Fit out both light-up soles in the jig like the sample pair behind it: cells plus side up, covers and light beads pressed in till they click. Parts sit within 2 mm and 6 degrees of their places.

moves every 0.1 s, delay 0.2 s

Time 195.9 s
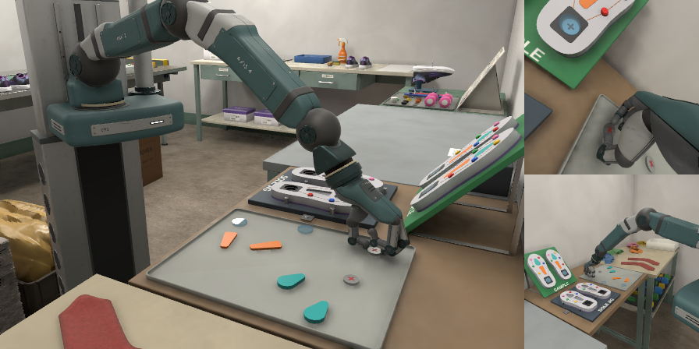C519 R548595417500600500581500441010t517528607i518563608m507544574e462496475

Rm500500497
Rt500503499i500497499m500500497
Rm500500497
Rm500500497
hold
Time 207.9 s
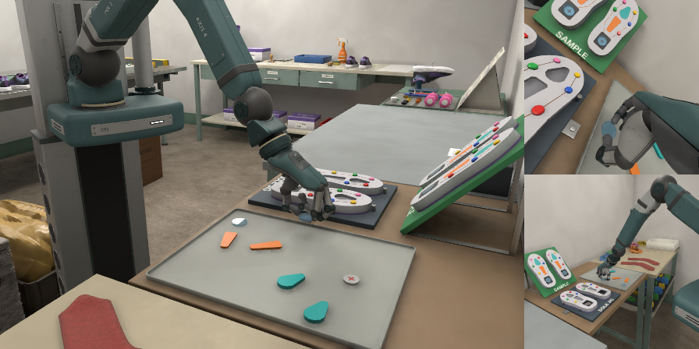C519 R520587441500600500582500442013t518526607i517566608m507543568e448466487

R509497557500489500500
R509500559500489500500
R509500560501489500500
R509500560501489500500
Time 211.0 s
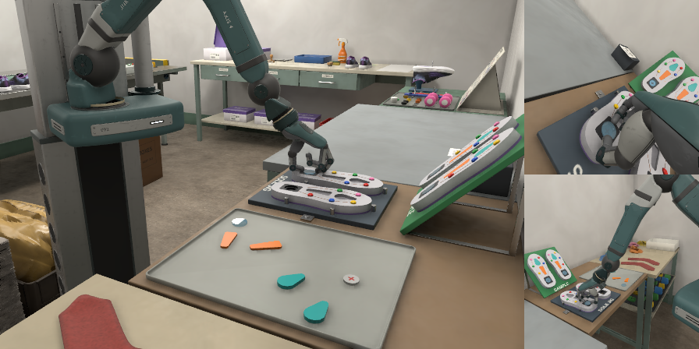C519 R529589502500600500598500481016t517524607i518567608m507543568e454461512

Ri499503500
Rt500499500
hold
hold
R497498500500500501500
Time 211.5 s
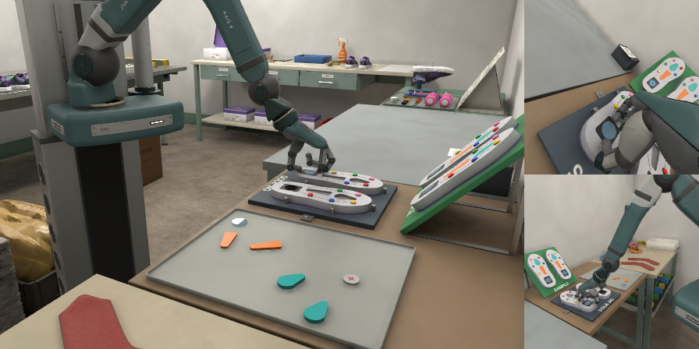C519 R529589502500600500598500481022t516520607i517571607m507543568e454461512

R492495501501500503500
R488494501501500504500t500502500i500501500m500500501
R485495502501500505500m500500503
R487499501501500504500m500500504
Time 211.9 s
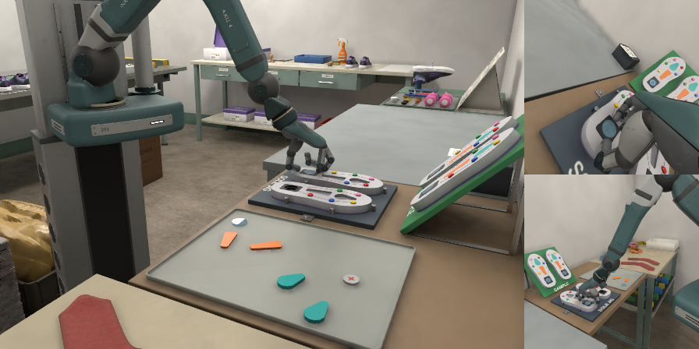C519 R526587502498600500598502481023t517519607i517572607m507543568e452460513

R493502501m500500504
R497505500
R499509500m500500502
R498511499
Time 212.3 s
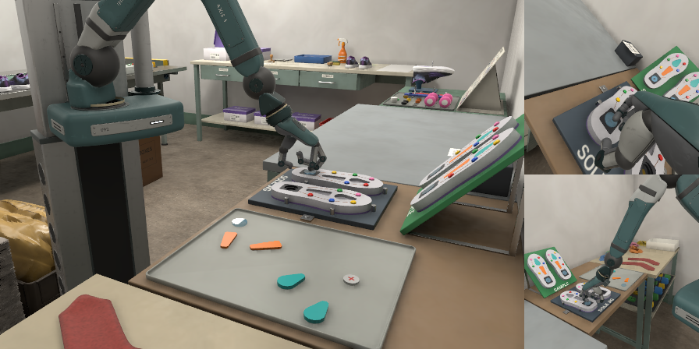C519 R522587503493600501598507481021t517521607i517572607m507543573e451459513

R497515499
R496516499i499501503
hold
R496514500501500503500i499502506
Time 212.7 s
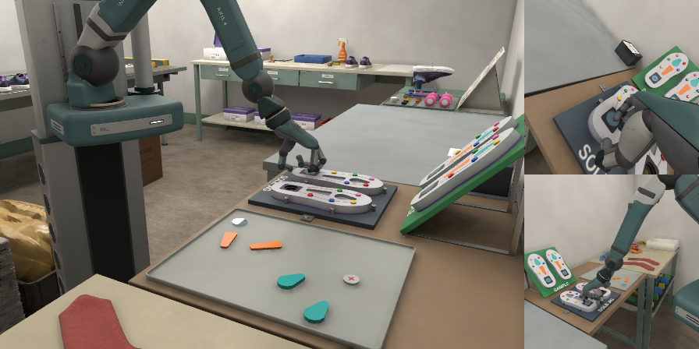C519 R523589502496600501598504481020t517521606i517571604m506543574e452460512

hold
Ri498503507
Ri499503507
hold
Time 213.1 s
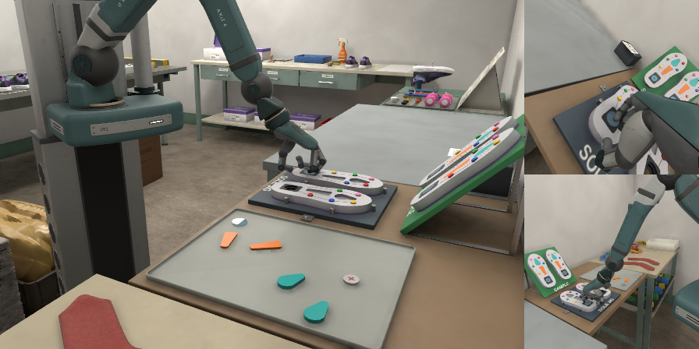C519 R522589502497600501598504480020t516522606i517571605m506543574e452460512

R495511499t500501500i499502504
R495502497t501505499i500499502m500500499
R497494490500502504500t501508498i501494500m500500497
R500490471500506502500t501510497i501491498
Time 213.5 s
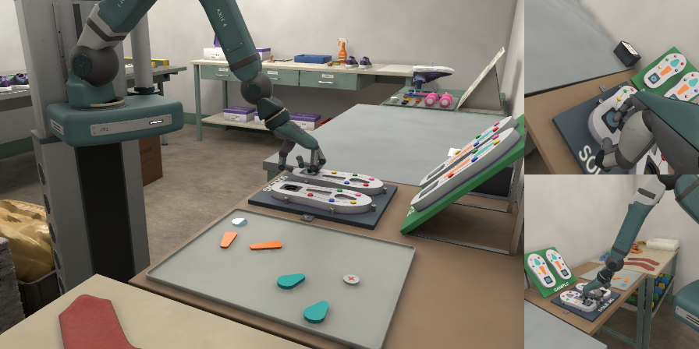C519 R522589502496600501598504480020t516522606i517571606m506543574e451459513

R504490453500510500500t500498501i500502501m500500501
R505495444500511500500i499505502
R505499441500511500500
R505499440499511499500
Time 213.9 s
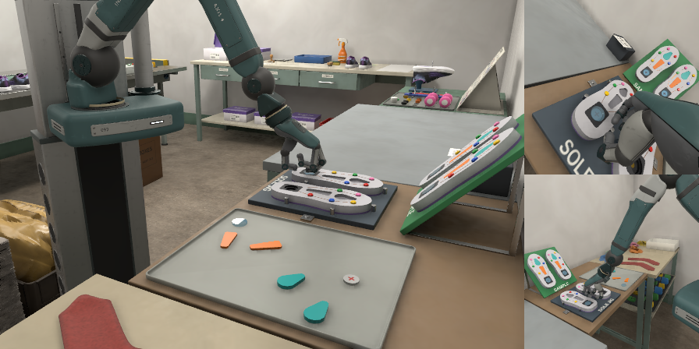C519 R523586490495600502596506471012t517528605i518567606m507543573e450459507

R505500440499511499500
R505500440499510499500t500499500
R505500441499509499500
R505499441499509499500
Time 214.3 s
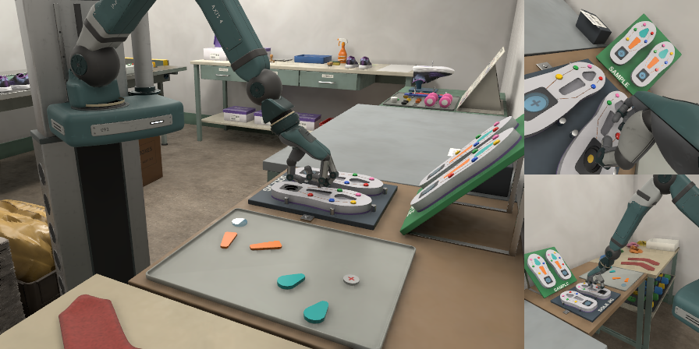C519 R526585466496600502590505457018t517524606i517570608m506543574e451464497

R504500441499509499500
R504501441499509499500
R504500441499508499500
R505500441499507499500
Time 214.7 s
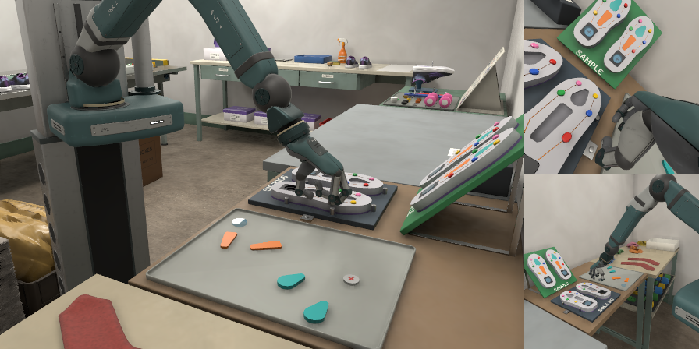C519 R528585443497600502584504445018t517523606i517570608m506543574e452470487

R505500442498507498500
R505500442498507498500
R504501442499507499500
R504503444499506499500
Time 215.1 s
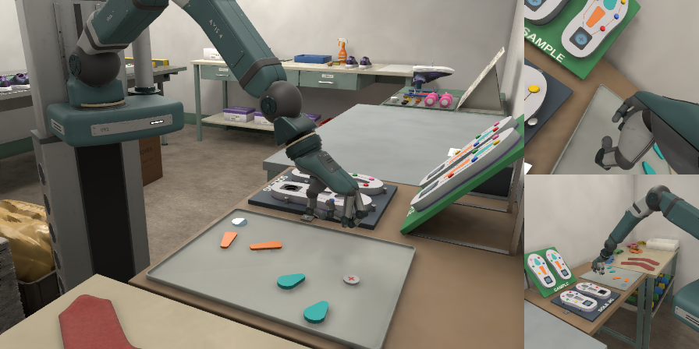C519 R531585419499600501578502437018t517523606i517570608m506543574e453480477

R504507450499505499500
R503514464499503499500
R502518479499502499500
R500512491
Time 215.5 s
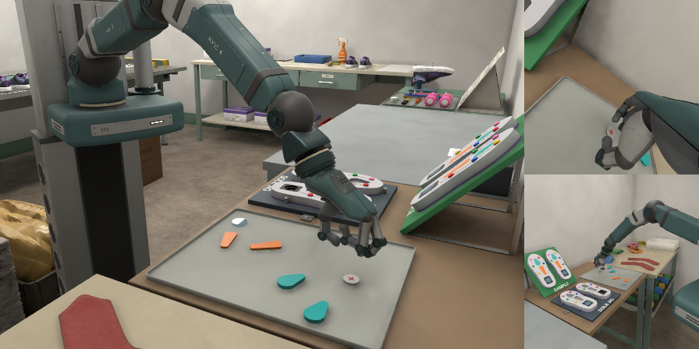C519 R533587398499600501572501431018t517523606i517570608m506543574e454494468

R499504497
hold
hold
hold
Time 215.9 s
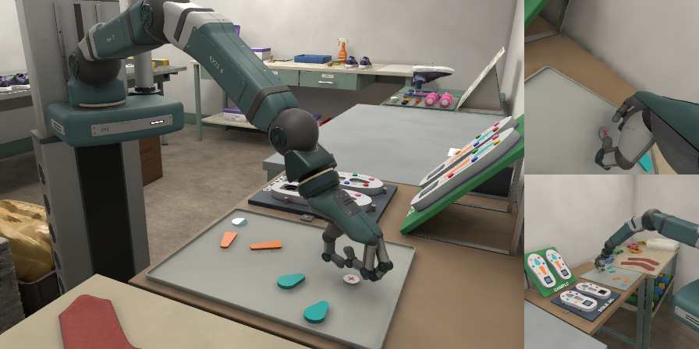C519 R533591394500600500571500430018t517523606i517570608m506543574e455497466

R500507501
R500513501
R500511500
R500504500
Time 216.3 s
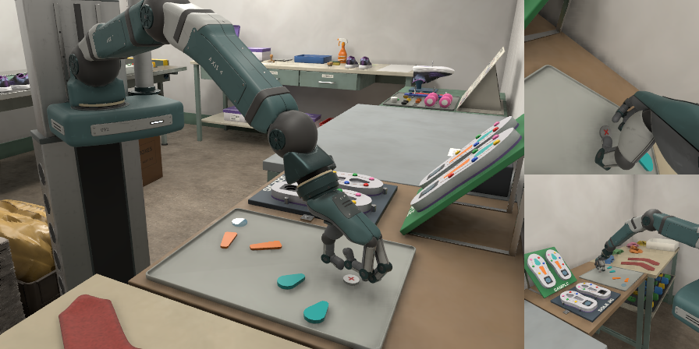C519 R533594394500600500571500430018t517523606i517570608m506543574e455499466

hold
hold
Rt500505500i500495500
hold
Ri501495500
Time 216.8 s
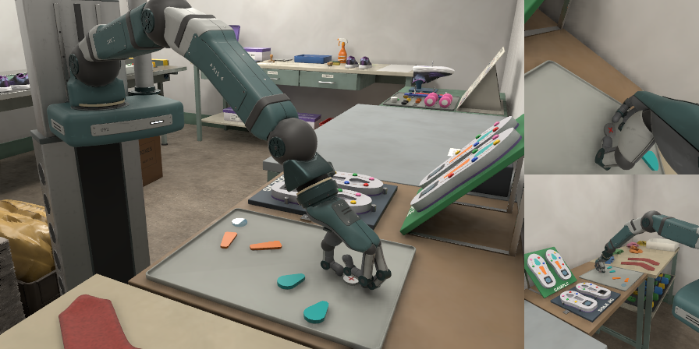C519 R533595394500600500571500430018t517523606i517570608m506543574e455500466

Ri501495500
Rt501501500i501495500
Rt500502500i500495500
Rt500499499i500499499
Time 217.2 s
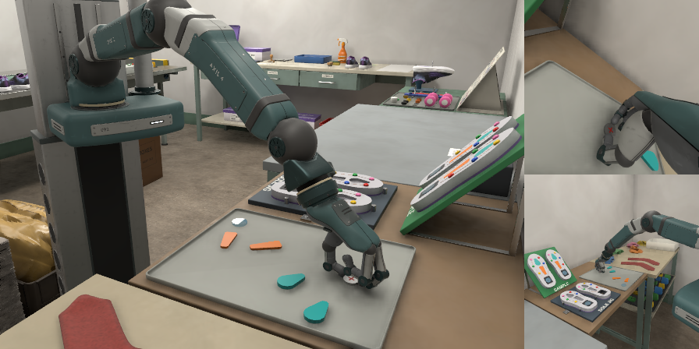C519 R533595394500600500571500430010t517528607i518564608m507543574e455500466

Rt500500499m500500498
Rt500503499i500497499m500500497
Rm500500497
Rm500500497
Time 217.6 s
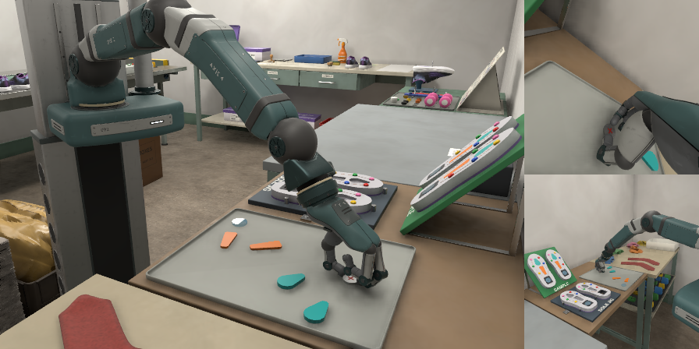C519 R533595394500600500571500430010t517528606i518563608m507543572e455500466

Rm500500497
Ri501496498
hold
R500499499
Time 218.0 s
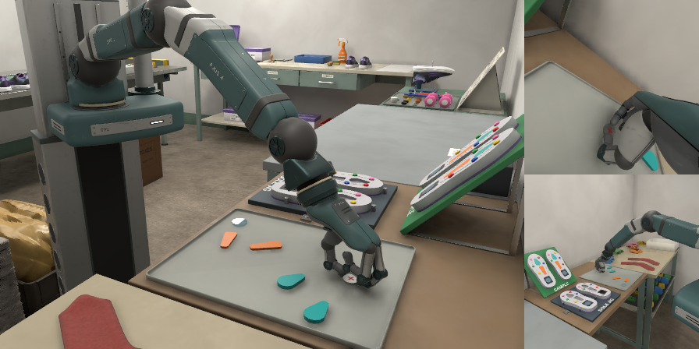C519 R533595395500600500571500430009t517529607i518563609m507543569e455499466

R500497499
R500496500
R500496500
R500497500
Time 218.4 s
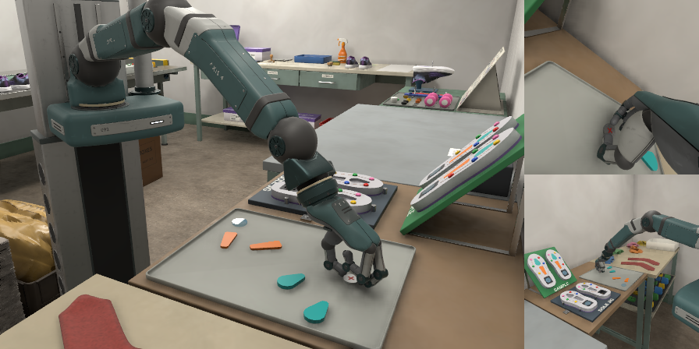C519 R533594394500600500571500430009t517529607i518563608m507543568e455499466

hold
hold
hold
R499489502
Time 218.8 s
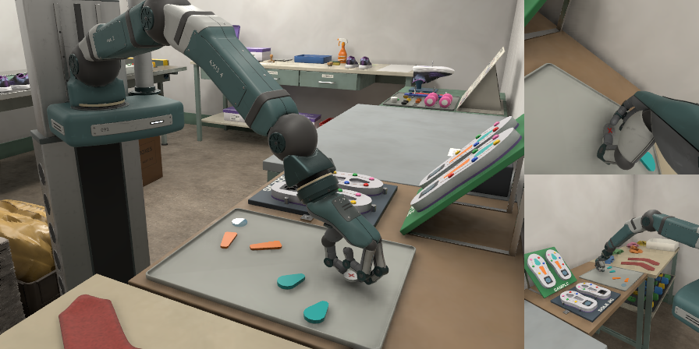C519 R533593394500600500571500430009t517529607i518563608m507543568e455498466

R498479507
R495475521500498500500
R493481537500496500500
R490489548500495500500
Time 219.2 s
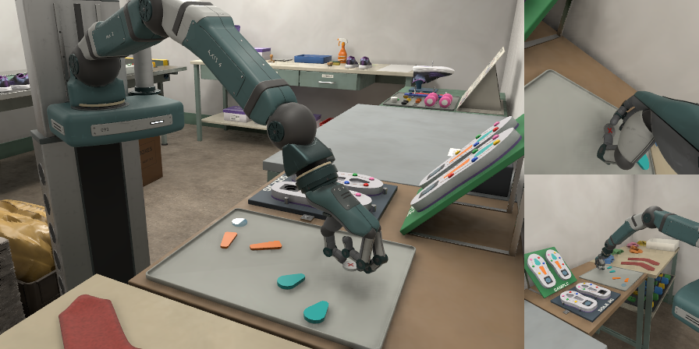C519 R532587398500600500572500431009t517529607i518563608m507543568e454491469

R489496553500495500500
R489499554501495500500
R490500555501494501500
R489500555501494501500
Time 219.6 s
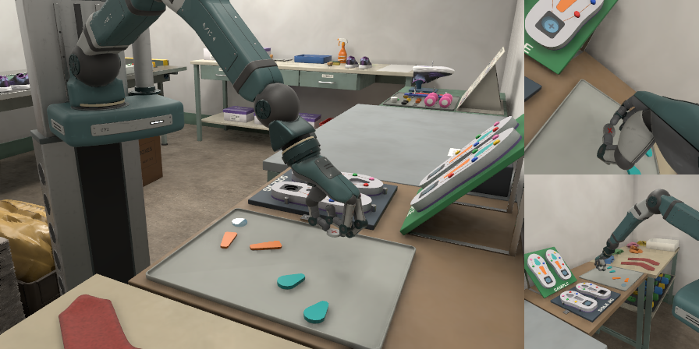C519 R528584418501600499577499436009t517529607i518563608m507543568e451476478

R489501555501493501500
R489500556500493500500
R490500555500493500500
R490500555501492500500
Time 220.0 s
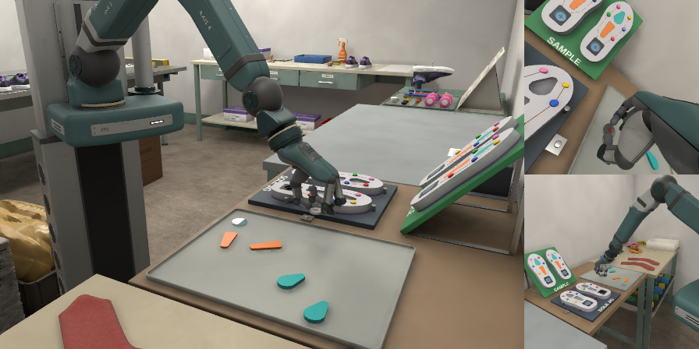C519 R523584441500600499582499443009t517529607i518563608m507543568e448466488

R490500555501492501500
R490500555501491501500
R490501553501491500500
R492505544501493500500
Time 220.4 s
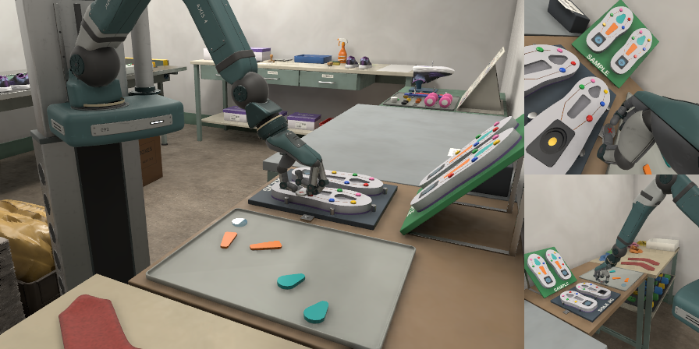C519 R518584462500600499588500453009t517529607i518563608m507543568e446460497

R495507531501495500500
R498505517
R500502507
hold
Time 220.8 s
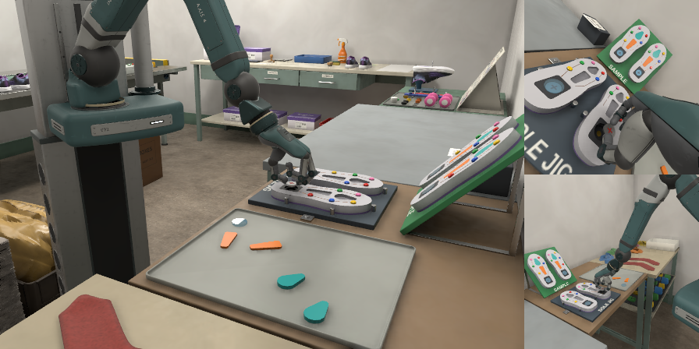C519 R515586476500600500592500460009t517529607i518563608m507543568e446458502

hold
hold
R500501501500499500500
R500503501
R500504500
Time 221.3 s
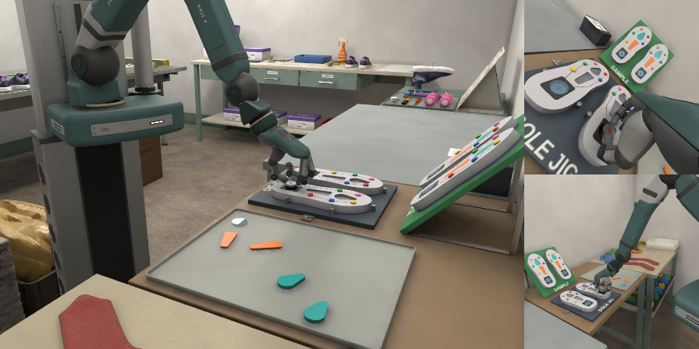C519 R516586476500600500592500460009t517529607i518563608m507543568e446458502

R500504500
R500504500
R500504500500500500500
R500503499
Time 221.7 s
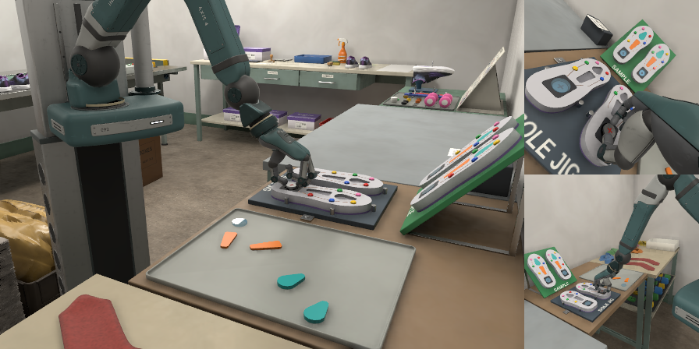C519 R516588476500600500592500461009t517529607i518563608m507543568e447459502

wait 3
Rt499501499i500498499
Rt501500500i500499500
Rt500498500i500502500
Rt500495500i500505500
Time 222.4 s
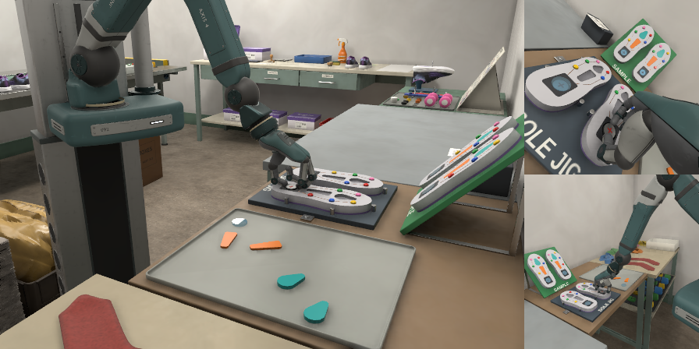C519 R516589476500600500592500460009t517529607i518563608m507543568e448459501

Rt499492500i499509500m500500502
Rt499493500i499509500m500500504
Ri499507500m500500504
Ri499504500m500500503
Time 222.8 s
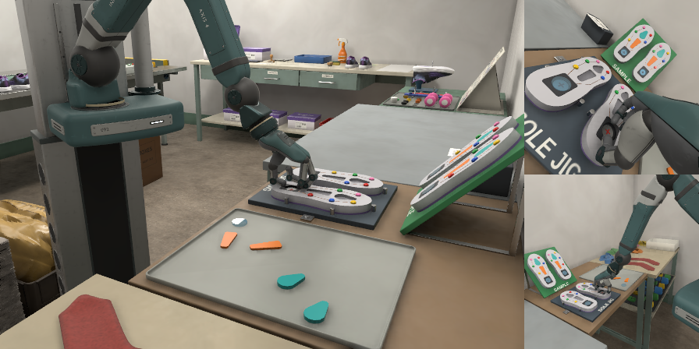C519 R516589476500600500592500460018t517523607i518568608m507543569e448459501

Rt499500499m500500503
Rt500506498i500494498m499500500
R500497500t501513496i502488496m500500497
R500489500t502518494i503483493
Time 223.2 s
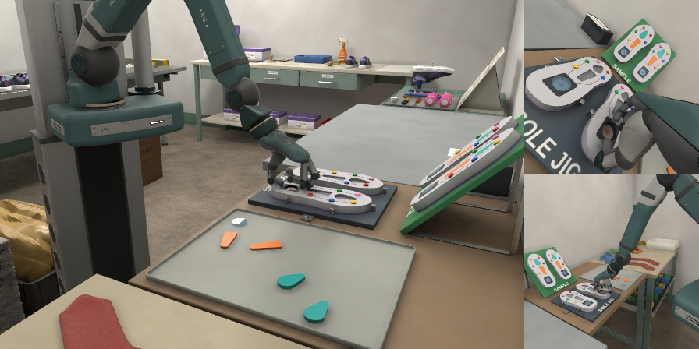C519 R516589476500600500592500460018t516523606i517570606m506543573e448459501

R500487500t501513496i502488496m500500497
R499492500t499492503i498509504m500500502
Rt499487505
R500500500
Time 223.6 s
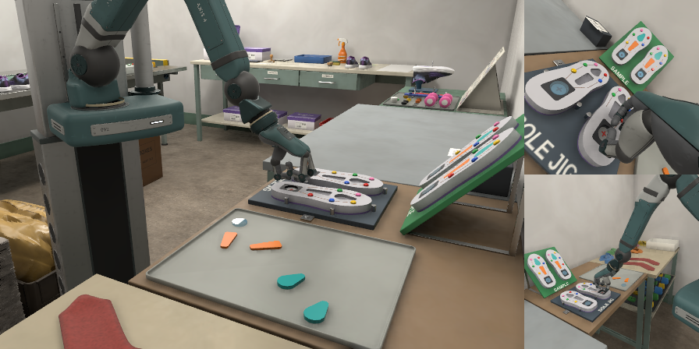C519 R515585476500600500592500460000t517536602i519559603m506543570e445457502

Rm500501502
R496500495500501500500t500495500i500504500
R489500487500504501500m500500501
R479500476501507501500i500502500
